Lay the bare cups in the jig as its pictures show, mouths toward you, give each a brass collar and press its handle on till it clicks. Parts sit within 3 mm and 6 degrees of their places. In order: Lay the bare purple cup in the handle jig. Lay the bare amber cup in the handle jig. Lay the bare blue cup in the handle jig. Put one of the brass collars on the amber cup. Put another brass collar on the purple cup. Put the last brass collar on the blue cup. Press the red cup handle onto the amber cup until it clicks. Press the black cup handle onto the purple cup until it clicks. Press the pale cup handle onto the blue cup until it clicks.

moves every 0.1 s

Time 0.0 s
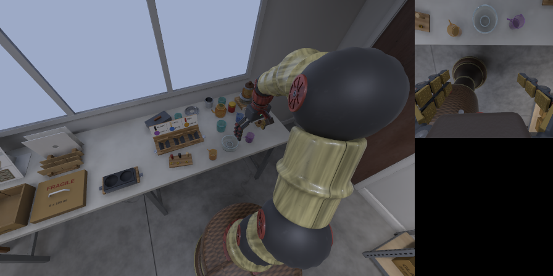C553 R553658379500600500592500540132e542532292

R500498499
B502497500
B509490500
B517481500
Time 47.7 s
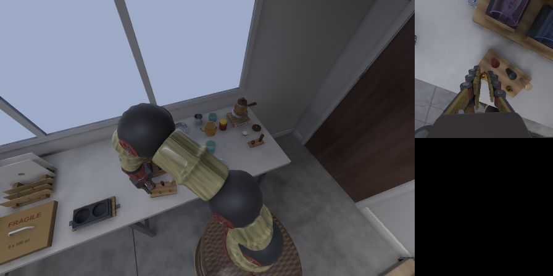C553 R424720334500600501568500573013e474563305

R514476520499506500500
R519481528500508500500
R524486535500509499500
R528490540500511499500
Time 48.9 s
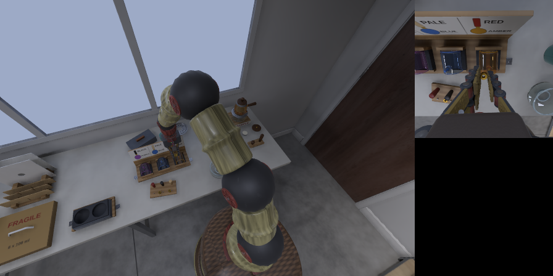C553 R455708381499600499593501538013e496560325

R507497509
R503498502501501499500
hold
R501499499500500500500
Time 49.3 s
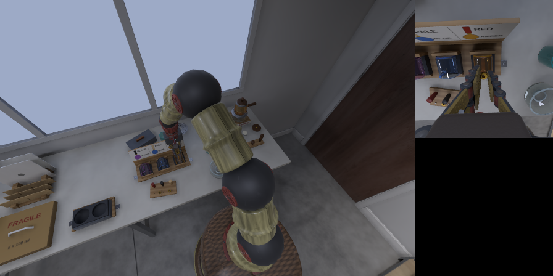C553 R457708384501600500593499536013e496560326

hold
hold
R501498499
R501499498
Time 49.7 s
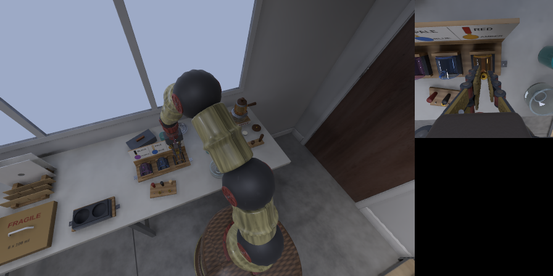C553 R457708384500600500593500536013e496560327

R502499497
R502500497
R502501496
R503502496
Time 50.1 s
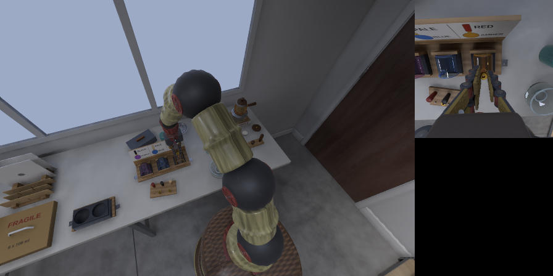C553 R457709383500600500593500536013e496560326

R503502497
R502502498
R502502499
R501502499
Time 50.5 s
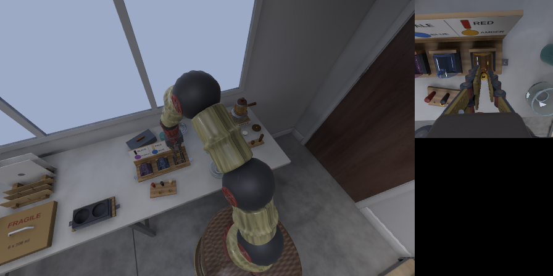C553 R457710382500600500593500536013e496560327

R501502499
R501502499
R502502499
R502502499
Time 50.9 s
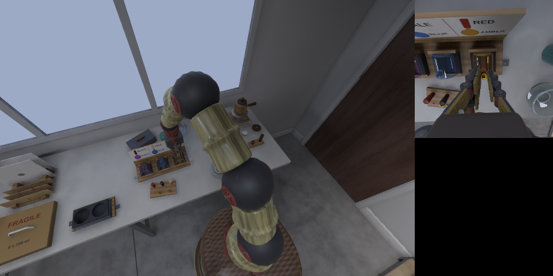C553 R457712382500600500593500536013e496561327

R501502500
R501502500
R501503499
R501503499
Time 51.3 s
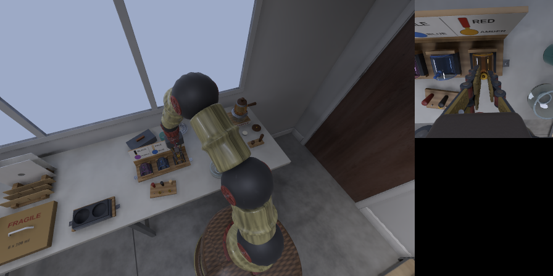C553 R457714382500600500593500536013e495562328

R502503499
R502502500
R502501500
R501500500
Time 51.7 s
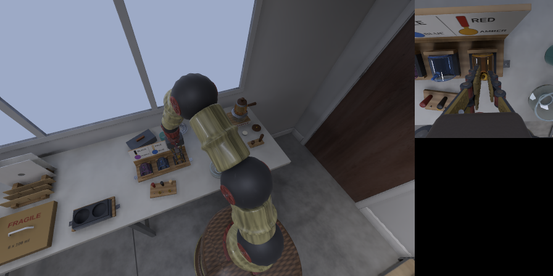C553 R458715382500600500593500536013e495563329

R501499499
hold
hold
R501498499500500500511
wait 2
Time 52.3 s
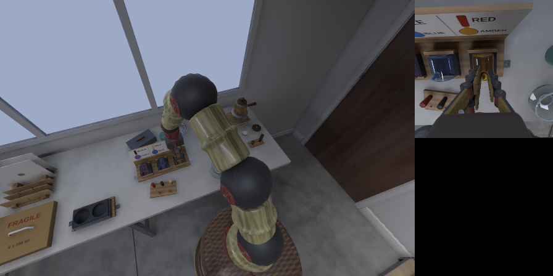C553 R457716382500600500593500536013e494564329

hold
hold
hold
hold
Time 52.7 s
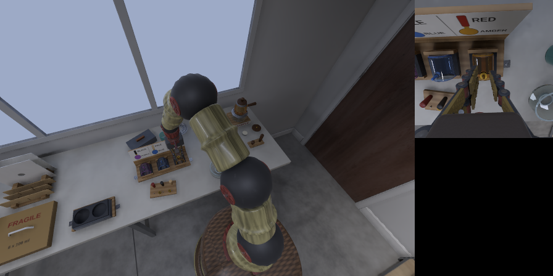C553 R457716382500600500593500536025e494564329

hold
R502498500
R502494500
R501488499
R500480497500499501500
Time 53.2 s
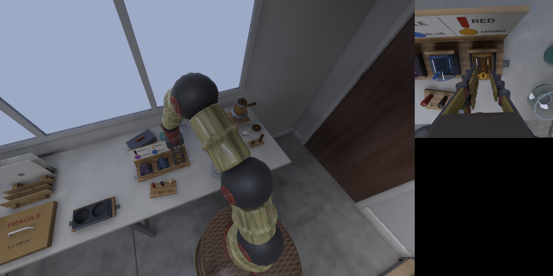C553 R458714382500600500593500536025e495562328

R499475495500498501500
R496477489500495500500
R493485483500492500500
R490493477500489500500
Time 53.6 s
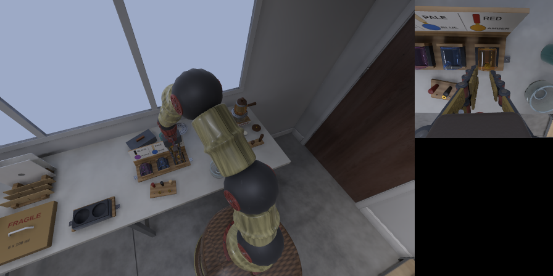C553 R455705378500600500591500542025e496557322

R487499472500487500500
R486504468499485500500
R485507466499483500500
R484509464500482500500
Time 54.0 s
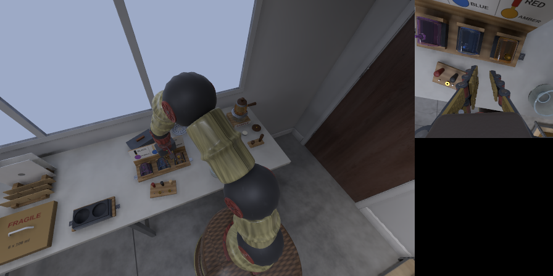C553 R449707365500600500579500561025e493556317

R484509464500483500500
R485508465500483501500
R485508465499483501500
R485509466499483501500
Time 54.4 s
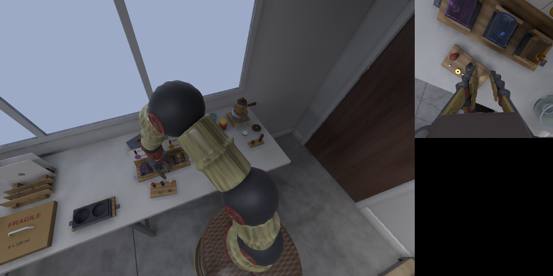C553 R442712350500600501561500579025e487556311

R485509467499482500500
R486510468500483500500
R487510470500484501500
R491508477499488501500
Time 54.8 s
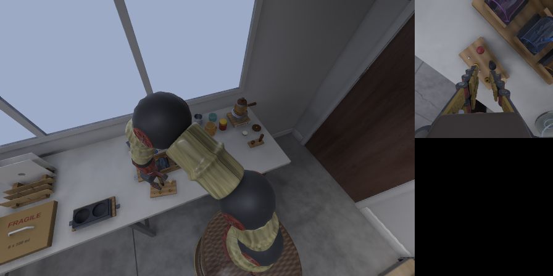C553 R435717337500600501539499592025e481558305

R495504486499493501500
R498501494
R501500498500499500500
hold
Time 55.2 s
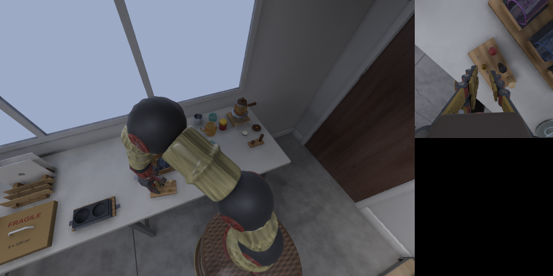C553 R433718333500600500532500595025e479559304

R501498499
hold
hold
R501504500500497500500
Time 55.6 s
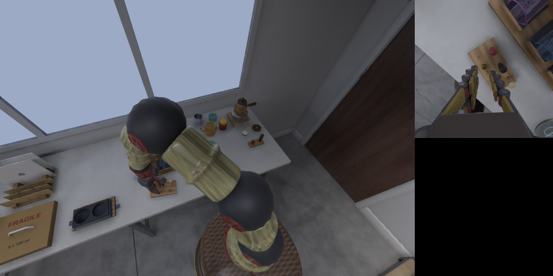C553 R433718333500600500532500595025e479559304

R501510500500494500500
R501518500500494500500
R501522499500496501500
R502522499500498501500
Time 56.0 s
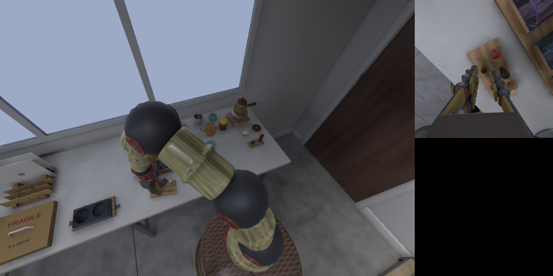C553 R433726333500600500525500597025e475564306

R501518500500499501500
R502512499
R502506499
Re488502506
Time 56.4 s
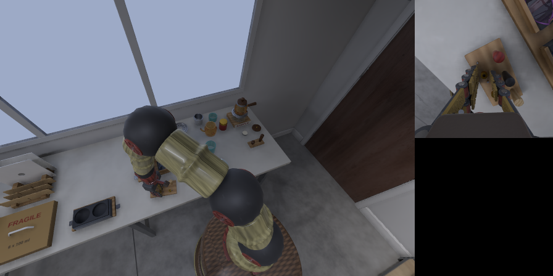C553 R433732333500600500524500597025e472569308

hold
hold
R501499500500500500484
hold
hold
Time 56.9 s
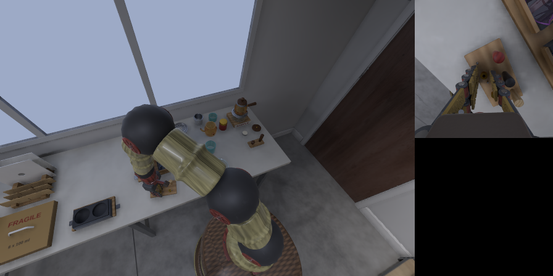C553 R433732333500600500524500597025e471569309

hold
hold
hold
hold
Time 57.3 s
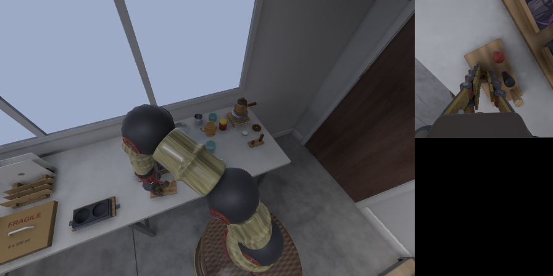C553 R433732333500600500524500597014e471569309

hold
hold
hold
R502493499
R502486499
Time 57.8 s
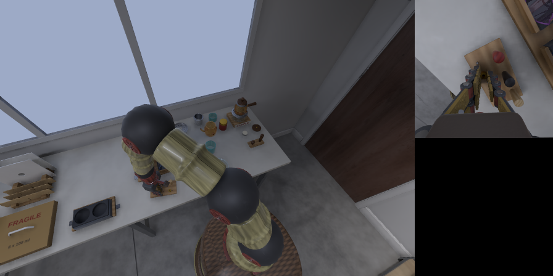C553 R433732333500600500524500597013e472568309

R501476499
R501468500
R498465503500502500500
R497467505500505500500
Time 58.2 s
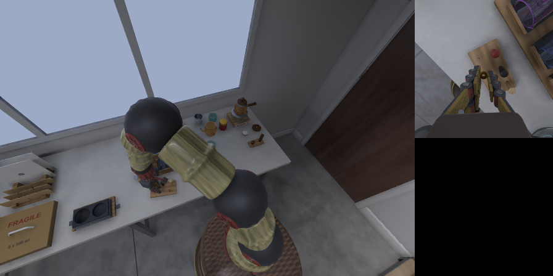C553 R433722333499600500525500597013e477560305

R493472510500507499500
R489477515500510499500
R485483521500513500500
R482488525500515500500
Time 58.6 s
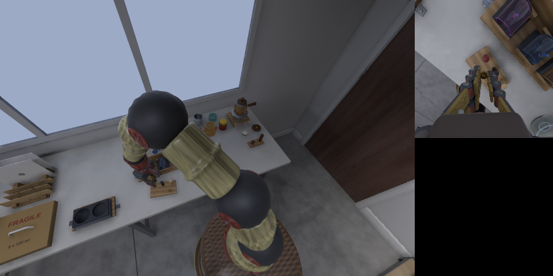C553 R429711339500600500537500593013e480557305

R479492528500517500500
R477495529501518500500
R477496530501518501500
R477496531501517501500
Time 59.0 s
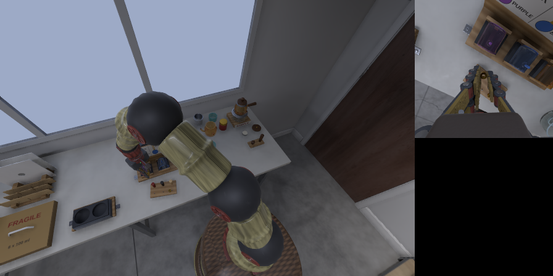C553 R418708352501600500561500579013e476562311

R477496531501517501500
R478496529501516501500
R484497521500512501500
R491497513500508501500
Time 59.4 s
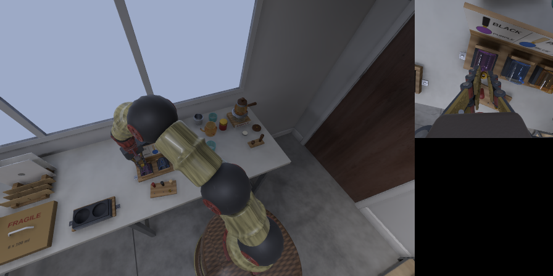C553 R410708363500600500576500564013e472569316

R497497505501504500500
hold
hold
hold
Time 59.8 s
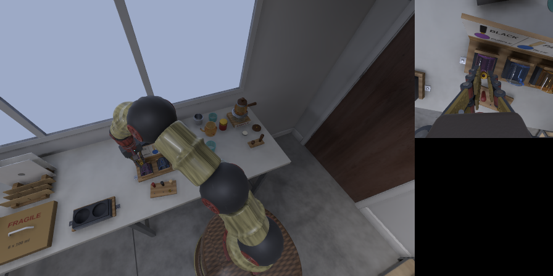C553 R408707366500600500580500560013e471569317

hold
R502500499
R502500498
R503500497
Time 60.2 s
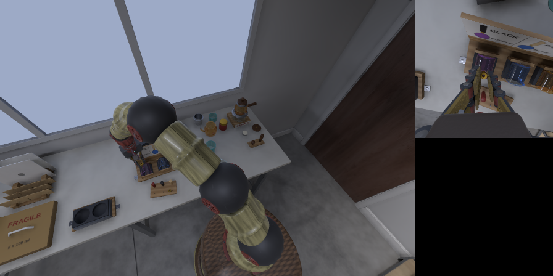C553 R408708365500600500580500560013e471569317

R504500496
R504502495
R503502496
R502502497
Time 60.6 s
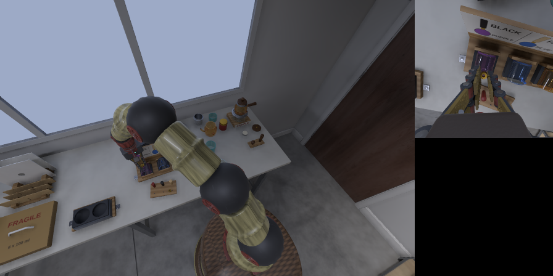C553 R409709364500600500580500560013e471569316

R502502498
R502503499
R502502500
R502502500
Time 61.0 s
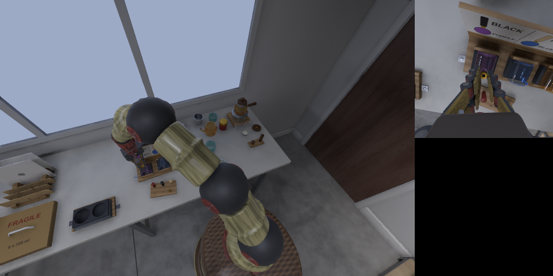C553 R409711364500600500580500560013e471570317

R502501499
R502502499
R501502499
R501503499
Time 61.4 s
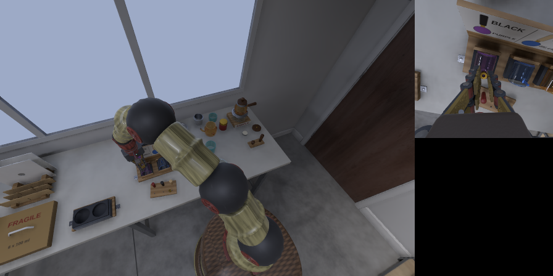C553 R409713364500600500580500560013e470571317

R501503500
R502503500
R502503500500500501500
R501502499
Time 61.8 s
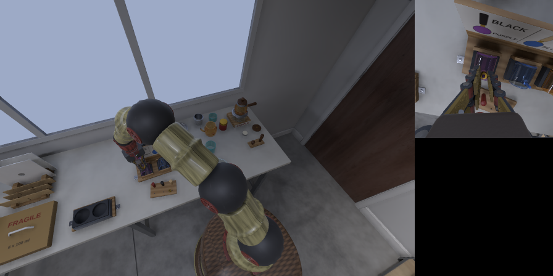C553 R409715364500600500580500560013e470572318

R501501499
hold
hold
R502499499500500500512
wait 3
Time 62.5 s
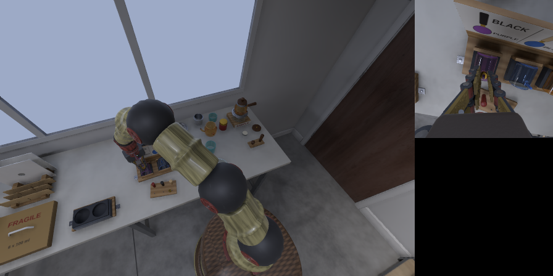C553 R409715364500600500580500560013e470573318

hold
hold
hold
hold
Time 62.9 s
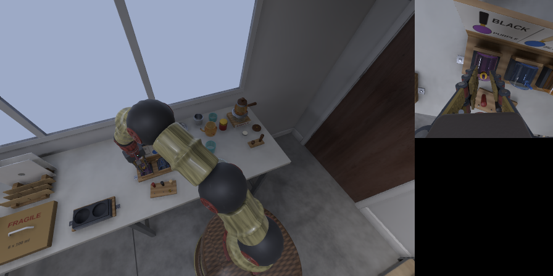C553 R409716364500600500580500560025e470573318

R501496499
R501491499
R502483499
R503475499500499500500
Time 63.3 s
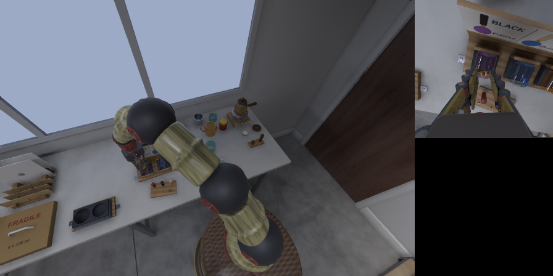C553 R409711363500600500580500561025e471571317

R505474497500496500500
R508479495500493500500
R512488492500490500500
R514494490500487500500
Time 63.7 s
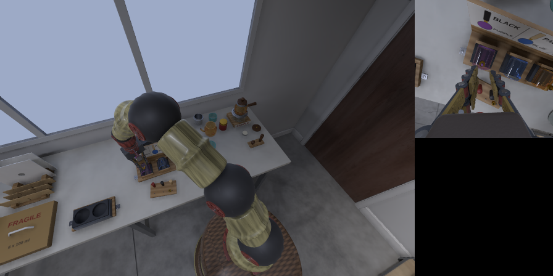C553 R412705362500600500574500568025e475565314

R516499488499485500500
R518503487499484500500
R520505486500483500500
R520506486500482500500
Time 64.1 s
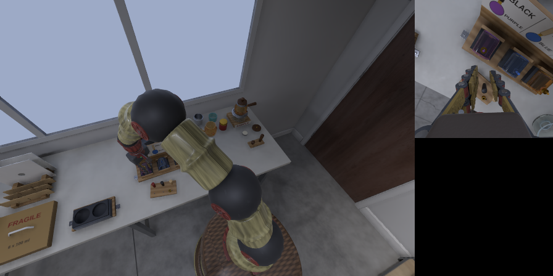C553 R420706356499600500553500585025e478561312

R520506485500482500500
R520506486500482499500
R519505486500482500500
R519506486500483500500
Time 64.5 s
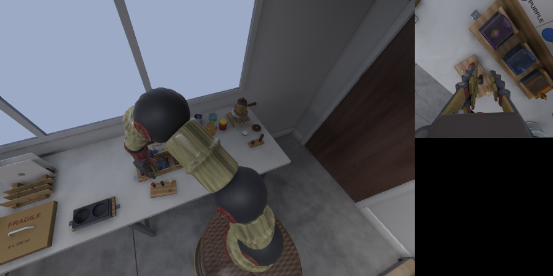C553 R426709351500600500531500595025e480559310

R520506486500483500500
R520506486500483500500
R520507486500482500500
R519506486500482500500
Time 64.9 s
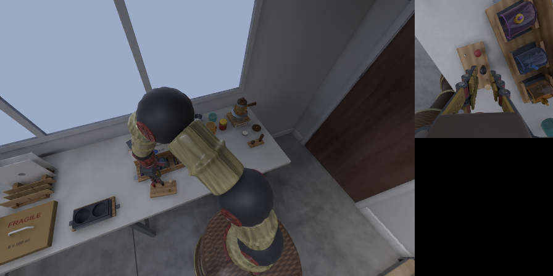C553 R434713345499600500505500600025e483557308

R520506486499483500500
R520506486499483500500
R519506486500483500500
R519506486500483499500
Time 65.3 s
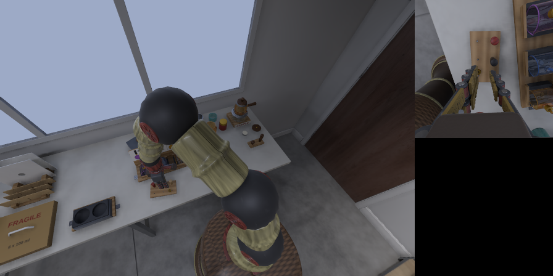C553 R443717338500600500477500597025e484556307

R516504488500486500500
R511502492500490500500
R507501496500494500500
hold
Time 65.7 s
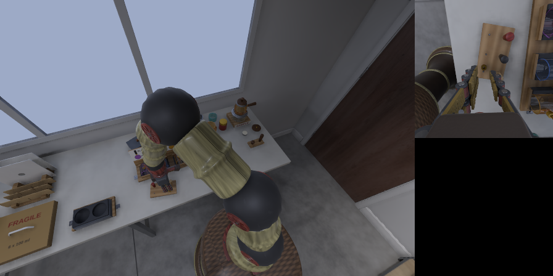C553 R447718336500600500464500593025e485556306

hold
hold
hold
R502503499
R502510499
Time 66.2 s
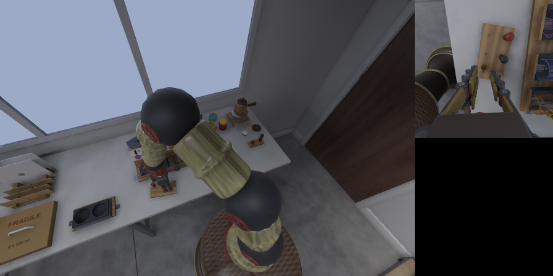C553 R447719336500600500464500593025e485557307

R501518499
R500523500
R501522500
R502519499
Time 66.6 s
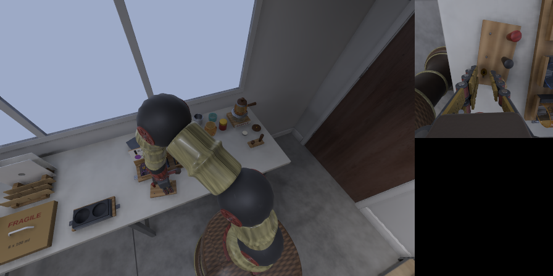C553 R447728336500600500464501593025e480563310

R502512499
R502506499
hold
hold
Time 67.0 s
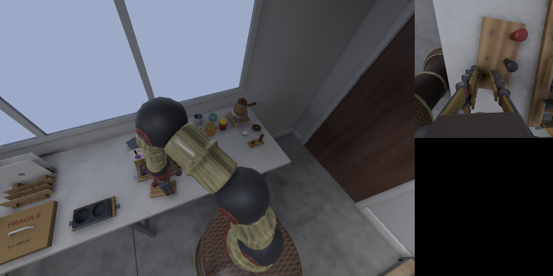C553 R447732336500600500464500593025e478566312

R501499499500500500484
hold
hold
R501498500
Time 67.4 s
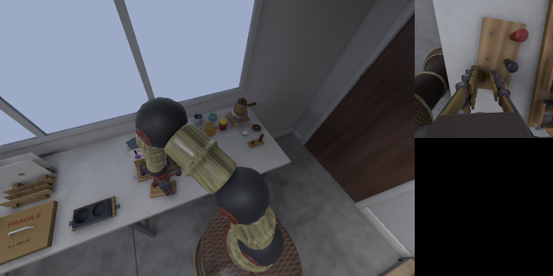C553 R447733335500600500464500593024e478566312

hold
hold
hold
hold
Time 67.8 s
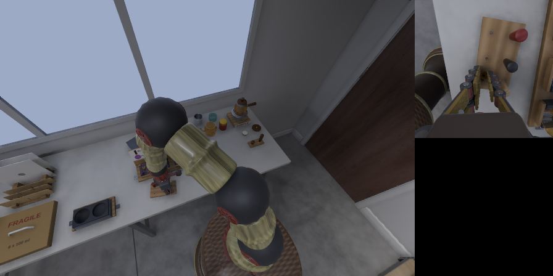C553 R447733336500600500464500593014e478566312

hold
hold
R502492499
R502485499
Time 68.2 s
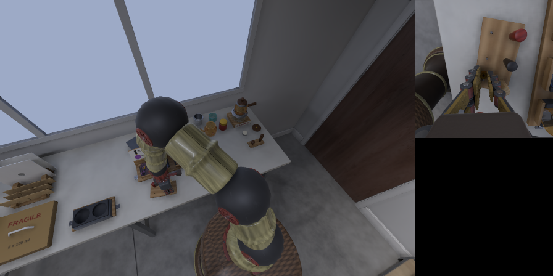C553 R447731335500600500464500593013e479566311

R501475500
R500467501500501500500
R498465505500503500500
R498470509500505500500
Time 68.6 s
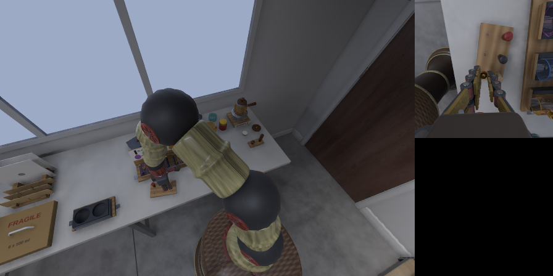C553 R446720336500600500466500594013e485557307

R495476515500509500500
R492481520500512500500
R490487525500514499500
R489491530500517500500
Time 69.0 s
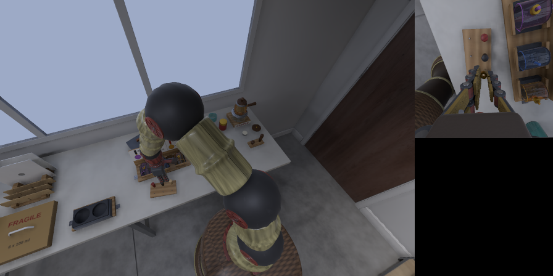C553 R443712345500600500481500598013e487555308

R488494532500518500500
R488494533501519500500
R488494533501519500500
R487493533501519501500
